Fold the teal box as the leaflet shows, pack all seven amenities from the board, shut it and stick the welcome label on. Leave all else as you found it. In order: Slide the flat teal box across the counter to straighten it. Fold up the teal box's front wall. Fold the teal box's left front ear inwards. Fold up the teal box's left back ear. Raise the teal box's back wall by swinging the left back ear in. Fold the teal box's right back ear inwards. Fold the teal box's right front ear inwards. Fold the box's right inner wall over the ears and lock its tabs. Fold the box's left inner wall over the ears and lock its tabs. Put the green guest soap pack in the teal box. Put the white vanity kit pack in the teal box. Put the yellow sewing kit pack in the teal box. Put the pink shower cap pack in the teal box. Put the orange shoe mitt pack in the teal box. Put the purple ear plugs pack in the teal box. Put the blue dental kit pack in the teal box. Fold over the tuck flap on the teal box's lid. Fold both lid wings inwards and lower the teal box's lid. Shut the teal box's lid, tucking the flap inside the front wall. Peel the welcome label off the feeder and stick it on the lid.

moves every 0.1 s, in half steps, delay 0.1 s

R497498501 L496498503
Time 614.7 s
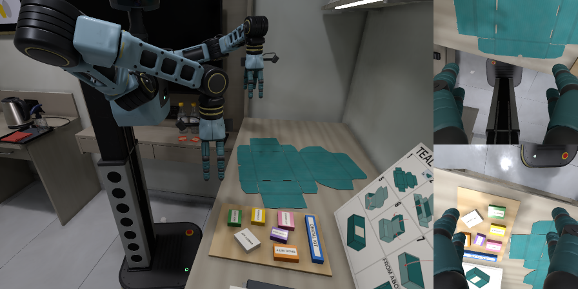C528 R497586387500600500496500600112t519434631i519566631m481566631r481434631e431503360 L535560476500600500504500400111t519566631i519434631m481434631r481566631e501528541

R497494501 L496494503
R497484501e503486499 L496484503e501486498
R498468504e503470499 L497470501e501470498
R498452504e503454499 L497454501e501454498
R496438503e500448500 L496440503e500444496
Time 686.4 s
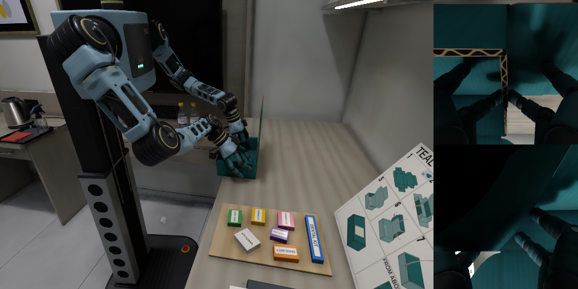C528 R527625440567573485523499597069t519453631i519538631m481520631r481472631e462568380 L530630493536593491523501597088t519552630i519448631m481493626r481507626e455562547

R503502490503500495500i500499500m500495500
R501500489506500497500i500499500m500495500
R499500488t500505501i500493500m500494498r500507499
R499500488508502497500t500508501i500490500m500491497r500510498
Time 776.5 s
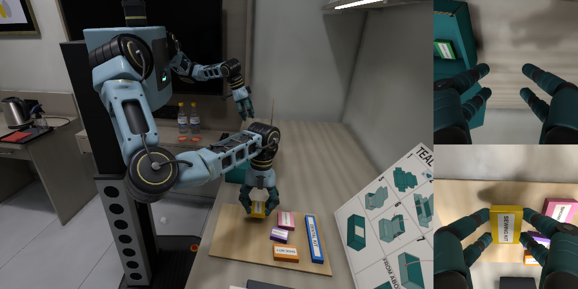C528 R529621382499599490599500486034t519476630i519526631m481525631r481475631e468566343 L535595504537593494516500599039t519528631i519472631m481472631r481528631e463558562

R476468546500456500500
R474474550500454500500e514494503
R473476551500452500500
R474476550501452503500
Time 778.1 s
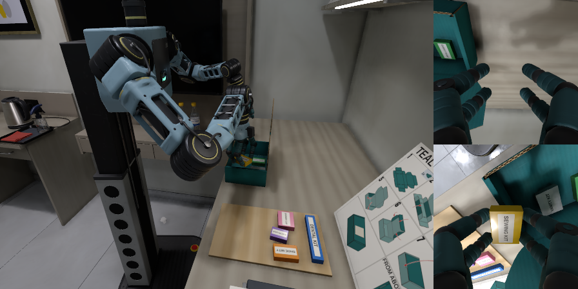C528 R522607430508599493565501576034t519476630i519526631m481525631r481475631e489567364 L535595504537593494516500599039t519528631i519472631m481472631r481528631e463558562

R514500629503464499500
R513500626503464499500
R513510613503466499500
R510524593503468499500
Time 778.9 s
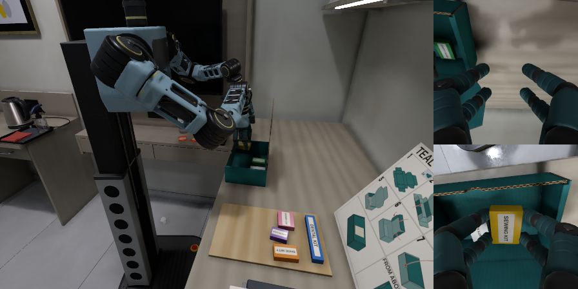C528 R526614465510599496531501595034t519476630i519526631m481525631r481475631e497564395 L535595504537593494516500599039t519528631i519472631m481472631r481528631e463558562

R497574496503490499500
R497562496
R496544498
R496524498
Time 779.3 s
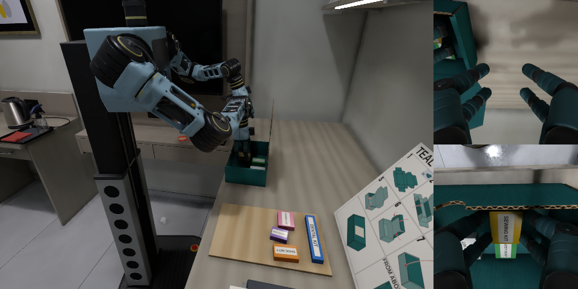C528 R526627465510599497524501597034t519476630i519526631m481525631r481475631e494567395 L535595504537593494516500599039t519528631i519472631m481472631r481528631e463558562

hold
hold
hold
hold
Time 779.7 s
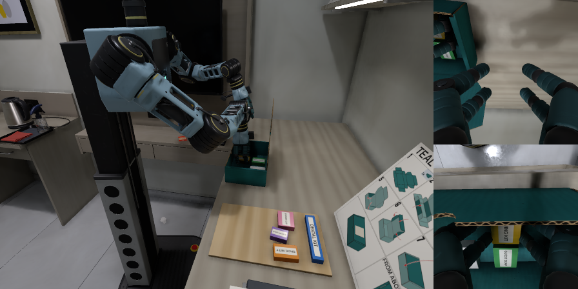C528 R526630465510599497524500597034t519476630i519526631m481525631r481475631e494568395 L535595504537593494516500599039t519528631i519472631m481472631r481528631e463558562

hold
hold
R497498496
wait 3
Rt500507499i501488497m501488497r501512497
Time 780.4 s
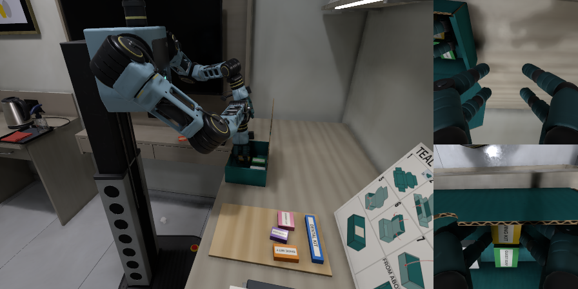C528 R526630465510599498524500597034t519475631i519526631m481525631r481475631e494568395 L535595504537593494516500599039t519528631i519472631m481472631r481528631e463558562

Rt500502499i500496499m500496499r500504499
R499498497t500499500i500501500m500501500r500499500
Rt500497500i500503500m500503500r500497500
Rt500495500i500505500m500505500r500495500
Rt500490500i500509500m500510500r500491500
Rt500492500i500507500m500508500
Rm500505500r500495500
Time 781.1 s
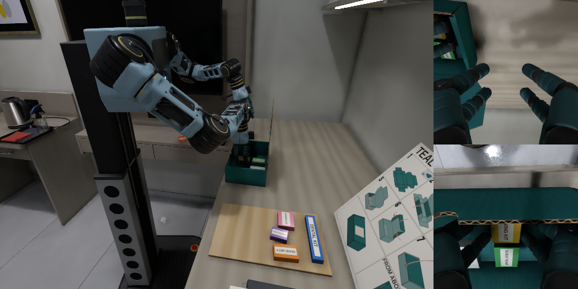C528 R526630465510599498524500597045t519469631i519531631m481531631r481469631e494568395 L535595504537593494516500599039t519528631i519472631m481472631r481528631e463558562

hold
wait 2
R498498499
R498490499
R498462499500506500500
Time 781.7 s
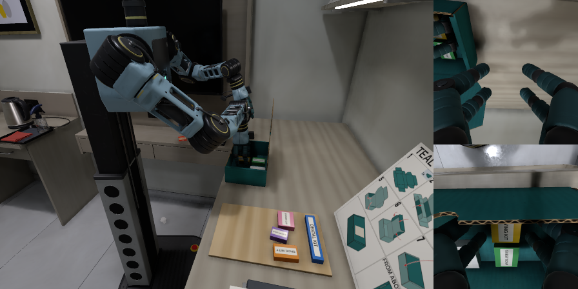C528 R526630465510599497524500597055t519464631i519536631m481535631r481465631e494568395 L535595504537593494516500599039t519528631i519472631m481472631r481528631e463558562

R498432499500512500500
R498408495500518500500
R497400489500522500500
R490412468500524500500
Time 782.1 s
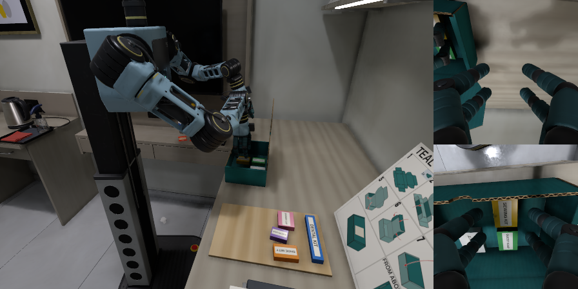C528 R526619465510599497531500595055t519464631i519536631m481535631r481465631e495566394 L535595504537593494516501599039t519528631i519472631m481472631r481528631e463558562

R483432442500526500500
R476460408497528501500
R470480385497528501500
R465494369497530501500e477502384
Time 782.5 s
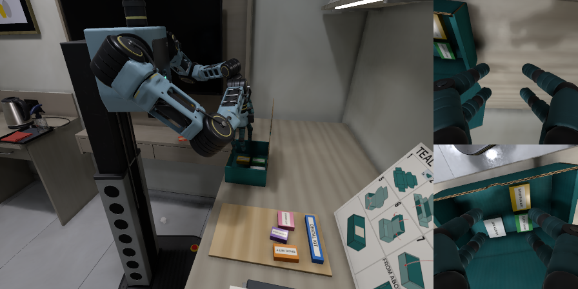C528 R524608455510599496545499589055t519464631i519536631m481535631r481465631e496566387 L535595504537593494516501599039t519528631i519472631m481472631r481528631e463558562

R465496364499530502500e471494374
R463498363499530502500e462488374
R463498363499530502500
R461500362497530501500
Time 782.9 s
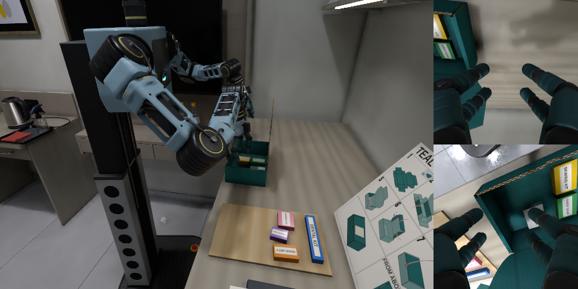C528 R518607433509599495559499581055t519464631i519536631m481535631r481465631e490566367 L535595504537593494516501599039t519528631i519472631m481472631r481528631e463558563

R461498362497528501500
R463498363499528502500
R465498364499530502500
R471500370499530502500
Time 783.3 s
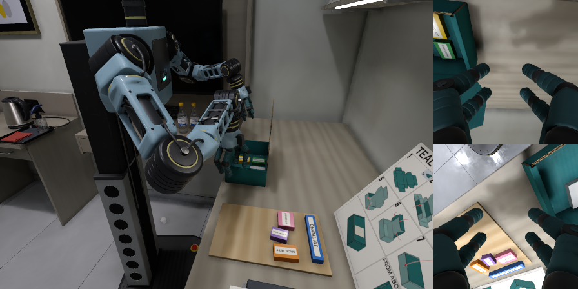C528 R512607410508599494572498569055t519464631i519536631m481535631r481465631e478562346 L535595504537593494516501599039t519528631i519472631m481472631r481528631e463558563

R480500379497532501500
R496500396497534501500
R514502413497536501500
R537504434499540502500
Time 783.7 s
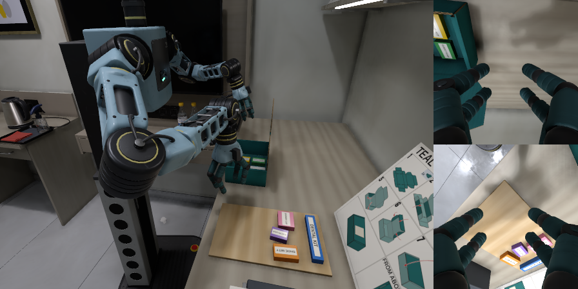C528 R509607390506599492584499554055t519464631i519536631m481535631r481465631e465551331 L535595504537593494516500599039t519528631i519472631m481472631r481528631e463558563

R557506451499542502500
R576508467500544500500
R585510479498546499500
R593510486498548499500
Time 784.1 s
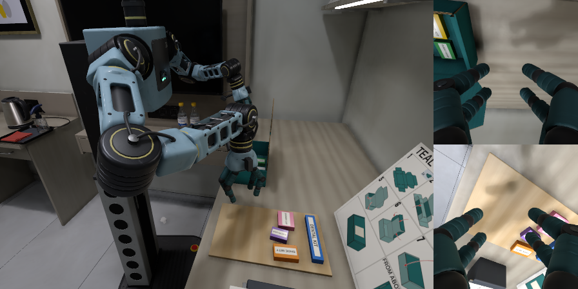C528 R519609382503600491595500532055t519464631i519536631m481535631r481465631e465549330 L535595504537593494516500599039t519528631i519472631m481472631r481528631e463558562

R594510488498548499500
R596508489499548497500
R596508489499546497500
R596508489499546497500
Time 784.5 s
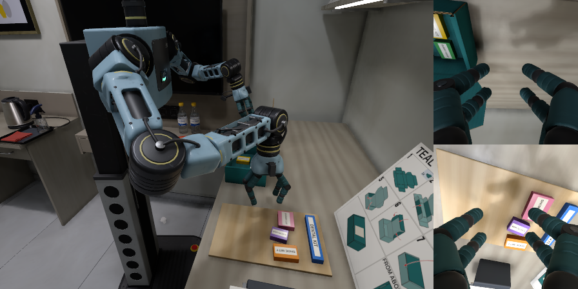C528 R535610379499599490600501504055t519464631i519536631m481535631r481465631e473555337 L535595504537593494516500599039t519528631i519472631m481472631r481528631e463558562

R589508490499544497500
R562506494499532497500
hold
R509500500
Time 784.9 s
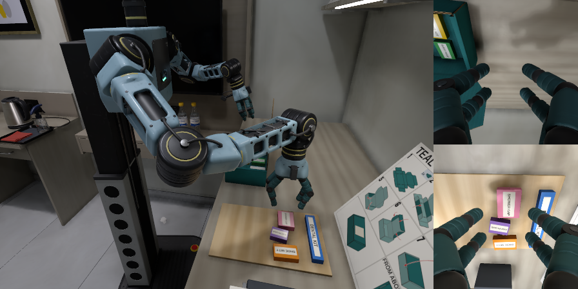C528 R549612377497599490598501481055t519464631i519536631m481535631r481465631e482558346 L535595504537593494516500599039t519528631i519472631m481472631r481528631e463558563

hold
hold
hold
hold
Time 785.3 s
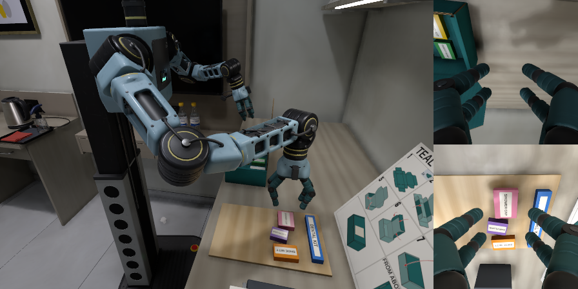C528 R549612377498599490598500480055t519464631i519536631m481535631r481465631e483558346 L535595504537593494516500599039t519528631i519472631m481472631r481528631e463558563

hold
R499498502
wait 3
R498522499m500501500r500499500e502500501
R496544498
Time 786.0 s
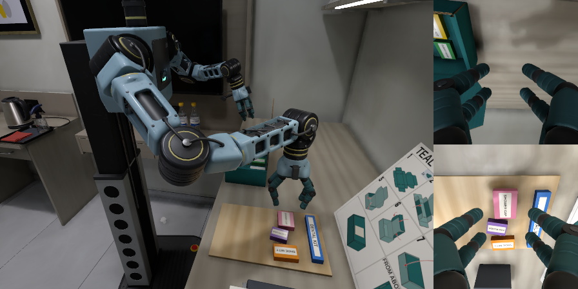C528 R550612378498599490598500480055t519464631i519536631m481535631r481465631e483558347 L535595504537593494516500599039t519528631i519472631m481472631r481528631e463558563

R496560495
R495560497
R495554497
R496546500
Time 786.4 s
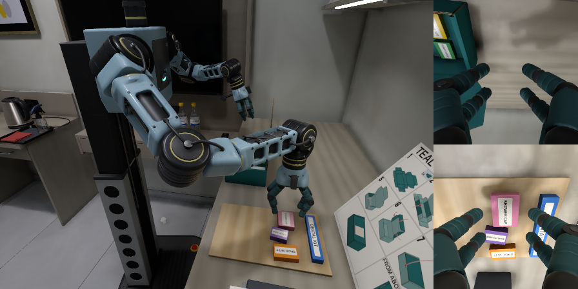C528 R549620377498599490598500480055t519464631i519536631m481536631r481464631e483559347 L535595504537593494516500599039t519528631i519472631m481472631r481528631e463558563

R496540498
R498534499
R496524498
hold
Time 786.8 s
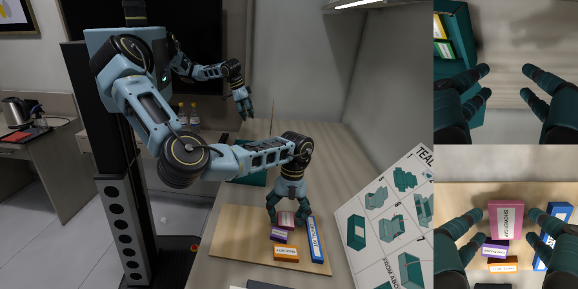C528 R549628377497599490598500480055t519464631i519536631m481536631r481464631e482561349 L535595504537593494516500599039t519528631i519472631m481472631r481528631e463558563

R497502501
hold
hold
Rt500505500i500495500m500495500r500505500
hold
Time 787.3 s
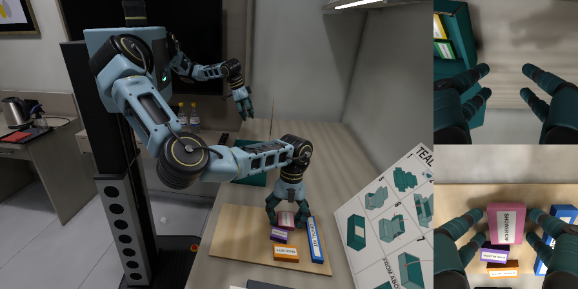C528 R549630377498599490598500480055t519464631i519536631m481536631r481464631e482562349 L535595504537593494516500599039t519528631i519472631m481472631r481528631e463558563

Rm500495500r500505500
Rt500505500i500495500m500495500r500505500
Ri500495500m500495500r500505500
Rt500504500m500495500r500505500
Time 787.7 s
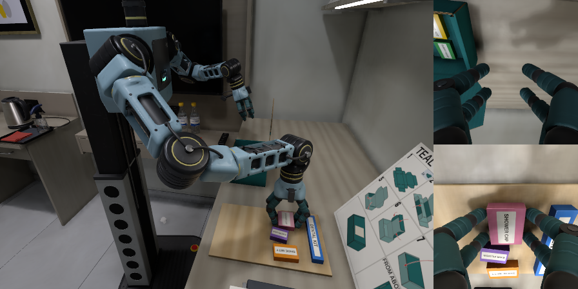C528 R549630377498599490598500480046t519469631i519532631m481531631r481469631e482562349 L535595504537593494516500599039t519528631i519472631m481472631r481528631e463558563

Rt500499500i500499500m500499500r500500501
Rt500503500i500494499m500494499r500506499
Rt500508499i500487498m500487497r500513497
Rt500512497i500483496m500482495r500518495
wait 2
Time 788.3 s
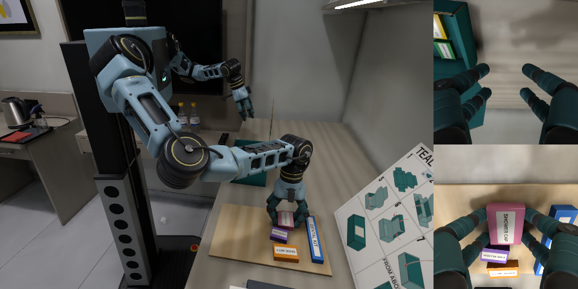C528 R549629377498599490598500480040t519472631i519528631m481528631r481472631e482562349 L535595504537593494516500599039t519528631i519472631m481472631r481528631e463558563

Rt500509498
hold
R498484499
R497454501500496500500
R489432503500488500500
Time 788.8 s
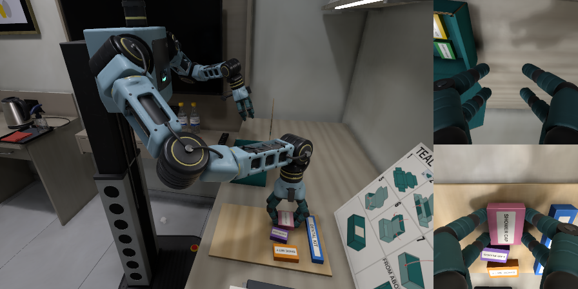C528 R549628377498599490598500480039t519473630i519528631m481528631r481472631e482562349 L535595504537593494516500599039t519528631i519472631m481472631r481528631e463558563

R474430511500478500500
R454444519500468500500
R436458527499460502500
R424468533499454502500
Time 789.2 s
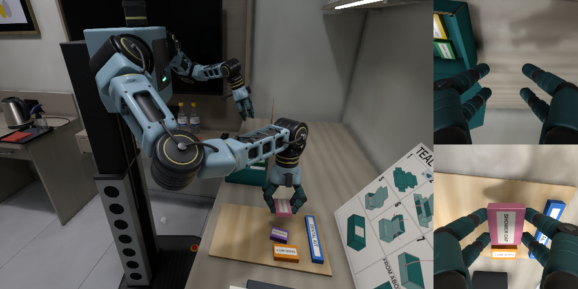C528 R545618379500599490600499493039t519473630i519528631m481528631r481472631e480559345 L535595504537593494516500599039t519528631i519472631m481472631r481528631e463558563

R418474536501452503500
R415476537501450503500
R414476539501450503500
R416476540501450503500
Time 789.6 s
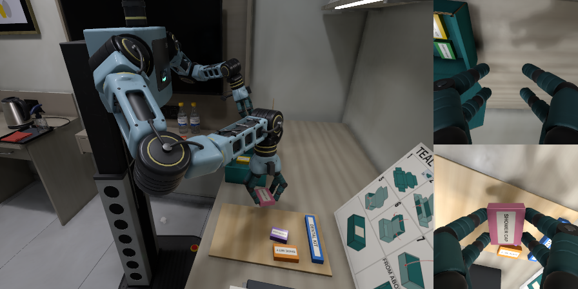C528 R532613385503599490598499521039t519473630i519528631m481528631r481472631e475557339 L535595504537593494516500599039t519528631i519472631m481472631r481528631e463558563

R418476541501450503500
R426480547499452502500
R436482557499452502500e504502505
R453486573499454502500e524514524
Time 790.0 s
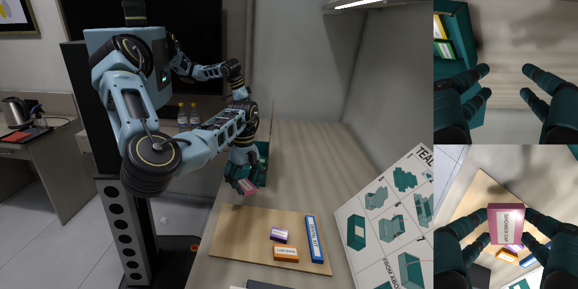C528 R519609393506599491588499548039t519473630i519528631m481528631r481472631e471555336 L535595504537593494516500599039t519528631i519472631m481472631r481528631e463558563

R471488586501454503500
R487494604502456501500
R503496615502458501500
R514498625500458500500
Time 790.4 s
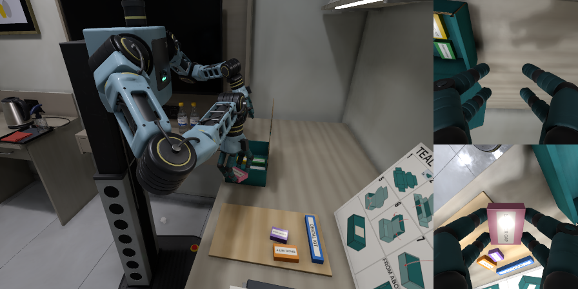C528 R514607408507599492572500570039t519473630i519528631m481528631r481472631e476559342 L535595504537593494516500599039t519528631i519472631m481472631r481528631e463558562

R520500630500458500500
R522500631500458500500
R520500630503458499500
R518508620503460499500
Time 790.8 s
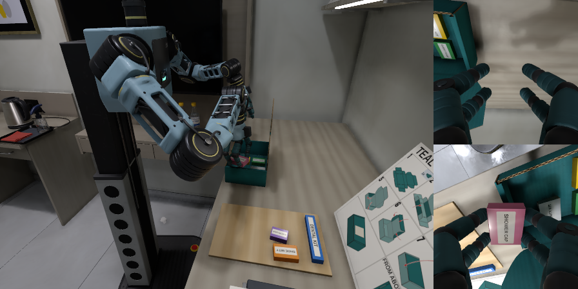C528 R518608430508599493553501585039t519473630i519528631m481528631r481472631e488564359 L535595504537593494516500599039t519528631i519472631m481472631r481528631e463558562

R515522600503464499500
R510544571503468499500
R506566539503474499500
R502582514503478499500
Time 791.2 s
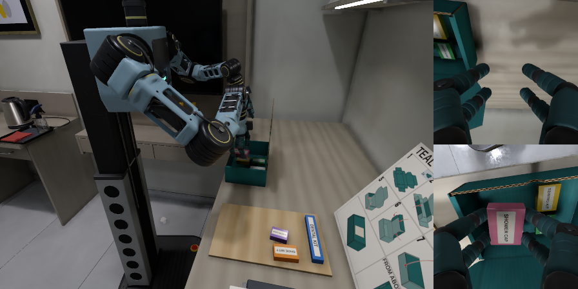C528 R521612446509599495533501594039t519473630i519528631m481528631r481472631e495565375 L535595504537593494516500599039t519528631i519472631m481472631r481528631e463558562

R499584502503482499500
R497576496503488499500
R497564496
R497546496501498498500
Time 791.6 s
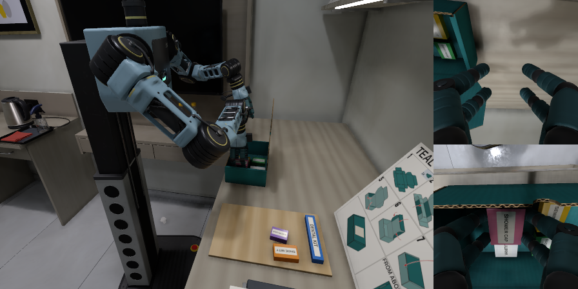C528 R522626448509600497524501597039t519473630i519528631m481528631r481472631e493567377 L535595504537593494516500599039t519528631i519472631m481472631r481528631e463558562

R497526496
hold
hold
hold
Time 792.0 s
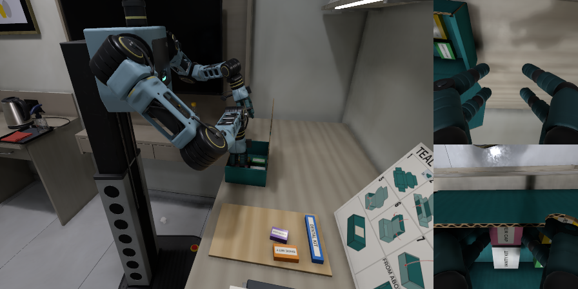C528 R522630447510599497523500597039t519473630i519528631m481528631r481472631e491569377 L535595504537593494516500599039t519528631i519472631m481472631r481528631e463557563

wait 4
R497498496
hold
hold
hold
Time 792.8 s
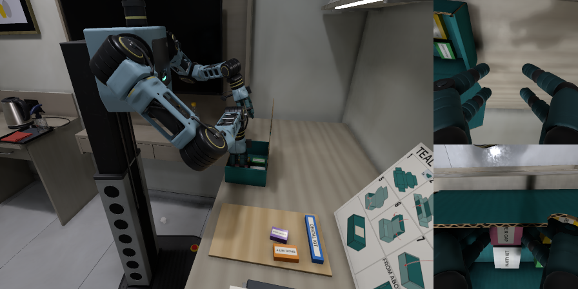C528 R521630447510599497523500597039t519473630i519528631m481528631r481472631e491569376 L535595504537593494516500599039t519528631i519472631m481472631r481528631e463557563

Rt500507498i500488497m500488497r500512497
R498498499t500502499i500496499m500496499r500504499
Rt500499500i500501500m500501500r500499500
Rt500497500i500503500m500503500r500497500
Rt500495500i500505500m500505500r500495500
Rt500493500i500507500m500507500r500493500
Ri500505500
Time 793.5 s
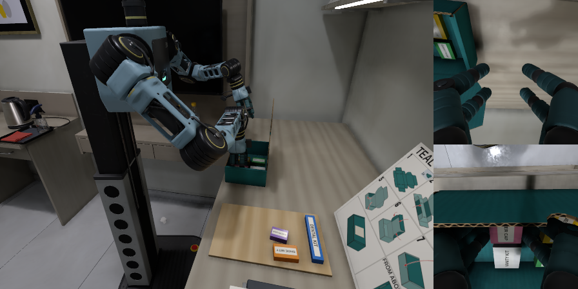C528 R521630447510599497523500597047t519468630i519532631m481532631r481468631e491569376 L535595504537593494516500599039t519528631i519472631m481472631r481528631e463557563

Rt500497501m500503500r500497500
hold
R498496499
R498488499
R498458499
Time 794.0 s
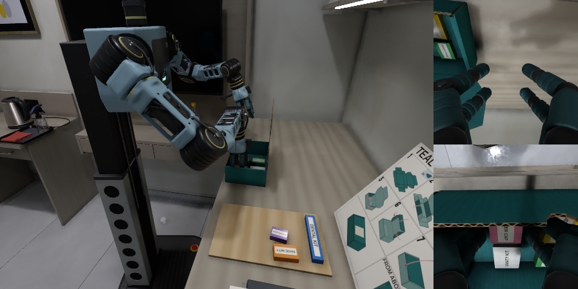C528 R521630447510599497523500597055t519464631i519536631m481536631r481465631e491569376 L535595504537593494516500599039t519528631i519472631m481472631r481528631e463557563

R497426496e521476491
R497402494
R495398484500498500500
R490416459
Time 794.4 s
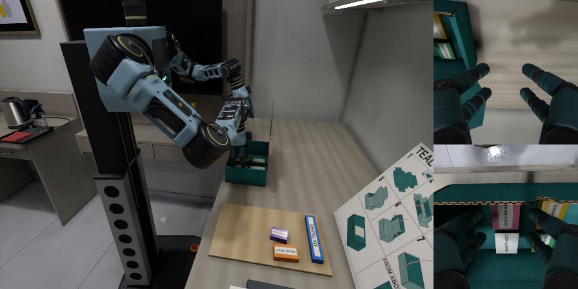C528 R521620447510599498523500597055t519464631i519536631m481536631r481465631e494566375 L535595504537593494516501599039t519528631i519472631m481472631r481528631e463557563

R481440429
R473466396499498502500
R466484374
R464492362499498502500
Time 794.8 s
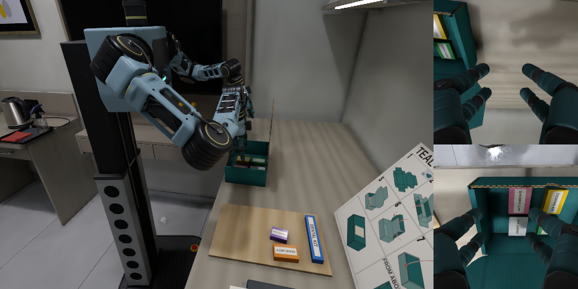C528 R519608438511599498522499597055t519464631i519536631m481536631r481465631e493563365 L535595504537593493516501599039t519528631i519472631m481472631r481528631e463557563

R461496358497498501500
R461498358497498501500
R461500358
R468498359499498502500
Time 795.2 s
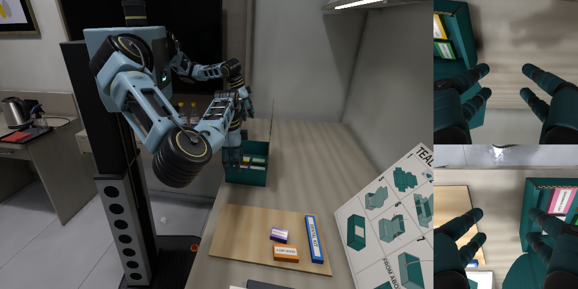C528 R513607415511599498521499598055t519464631i519536631m481536631r481465631e481557344 L535595504537593494516501599039t519528631i519472631m481472631r481528631e463557563

R475498363
R493500370499498502500
R512504378497496501500
R534506387
